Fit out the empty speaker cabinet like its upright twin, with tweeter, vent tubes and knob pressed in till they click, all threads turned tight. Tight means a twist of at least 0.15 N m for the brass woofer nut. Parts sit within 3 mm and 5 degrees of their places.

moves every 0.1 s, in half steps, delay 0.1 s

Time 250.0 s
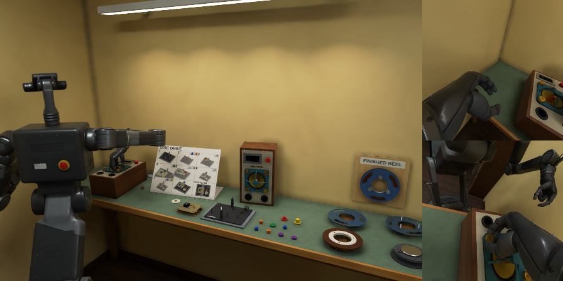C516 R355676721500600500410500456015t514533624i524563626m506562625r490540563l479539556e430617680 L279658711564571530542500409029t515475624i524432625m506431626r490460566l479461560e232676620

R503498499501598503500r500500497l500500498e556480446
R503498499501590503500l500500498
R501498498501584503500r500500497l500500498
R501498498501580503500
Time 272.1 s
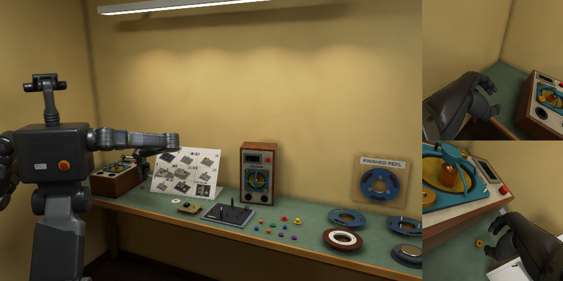C516 R386696733500600500491500600032t515523624i524570625m506570625r490540566l478539560e445618660 L279658711564571530542500409029t515475624i524432625m506431626r490460566l479461560e232676620

R499554497e488520510
R496544499
R498536499
R498528499
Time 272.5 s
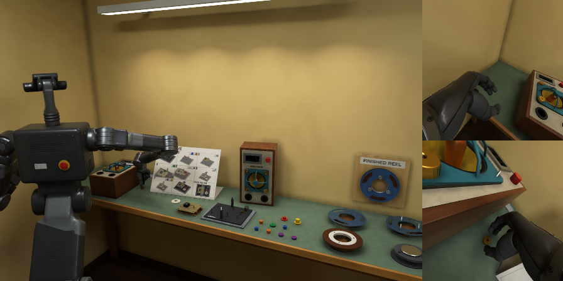C516 R386707732500600499491500600032t515523624i524570625m506570625r490540566l478539560e443622662 L279658711564571530542500409029t515475624i524432625m506431626r490460566l479461560e232676620

R499520497
R500510500
hold
Rt500501500
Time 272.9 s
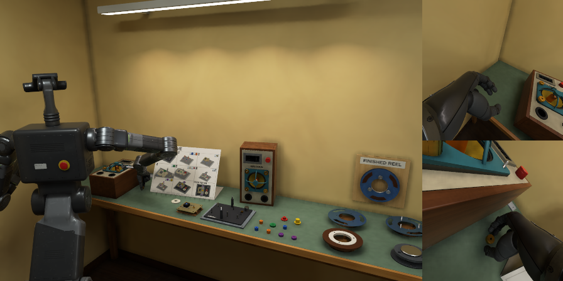C516 R386710732500600500491500600033t515522624i524570625m506570625r490540566l478539560e442625663 L279658711564571530542500409029t515475624i524432625m506431626r490460566l479461560e232676620

Rt500503500i500497500m500498500
Rt500509500i500491500m500492500
Rt500505500i500496500m500497500
Rt501509498i500497499m500497499r500500499l500500499
R500502500t501514496i499495498m500495498r500500497l501500497
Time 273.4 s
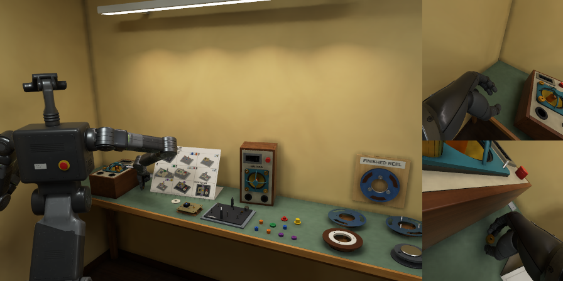C516 R386710732500600500491500600024t515526625i524564626m506565625r490540566l478539560e442625663 L279658711564571530542500409029t515475624i524432625m506431626r490460566l479461560e232676620

Rt501516496i499493498m500493498
Rr500500497
Rt501510498r500500497l501500498
Rm499494498l500500498
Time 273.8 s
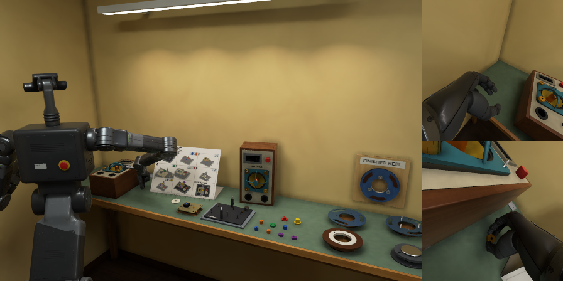C516 R386711732500600500491500600015t515533623i523562625m507564624r491540563l479539557e442625663 L279658711564571530542500409029t515475624i524432625m506431626r490460566l479461560e232676620

Rt500505499i500497500m499496499r499500497l500500498
Rt500507498i499496499m499495498r499500497l500500498
Rt500508498i499495499m500494498l500501498
Rt501510497r500501497l500501498
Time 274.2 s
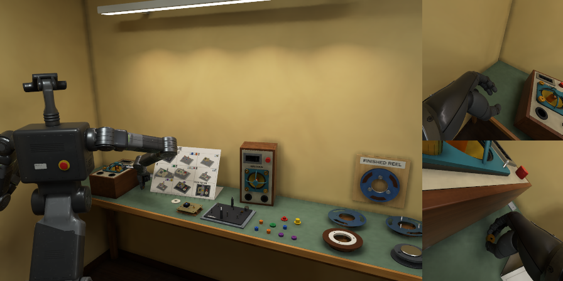C516 R386710732500600500491500600015t515533624i524562625m506564625r490540559l479539554e442625663 L279658711564571530542500409029t515475624i524432625m506431626r490460566l479461560e232676620

R500496500t501509497l500501498
R500476500t501510497l500501498
R499452497t500508498m500495499r500501499
R498428489501496498500t500506499i500497499m500496499r500502499l500501499
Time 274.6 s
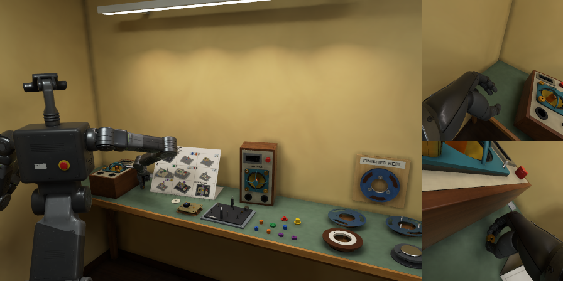C516 R386709732500600499491501600015t516533623i523562625m506563625r490541557l478541552e442624662 L279658711564571530542500409029t515475624i524432625m506431626r490460566l479461560e232676620

R498412476501492498500
R498402465500490500500t500506498
R498396459499488502500t500508497m500496498
R496398458500488500500t500510497i499496499m500495498
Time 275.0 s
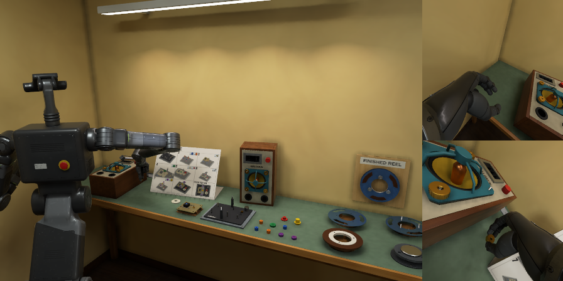C516 R386692728500600500487500599016t515532624i524562625m506563625r490543556l478542551e448616657 L279658711564571530542500409029t515475624i524432625m506431626r490460566l479461560e232676620

R491394462500488500500t501511497
R474396471498488499500m500494498e511466483
R459406485498488499500t501512496i499494498m499493497e498470510
R434432512500486500500e483486547
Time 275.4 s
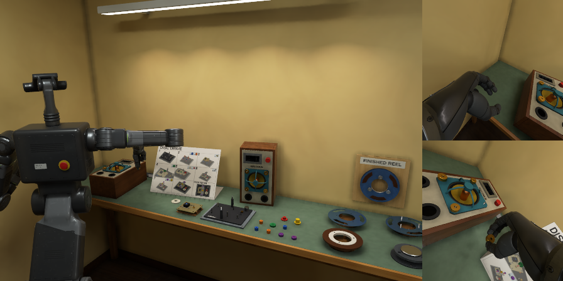C516 R384670720500600500478500598015t515533624i523562625m507564625r490543556l478542551e452608649 L280658711564571530542500409029t515475624i524432625m506431626r490460566l479461560e232676620

R415466539499486502500e461506582
R417494567497488501500e450516594
R435514582500488500500t500509498i500495499m500494498e447516585
R462528590500488500500t500508498i500496499
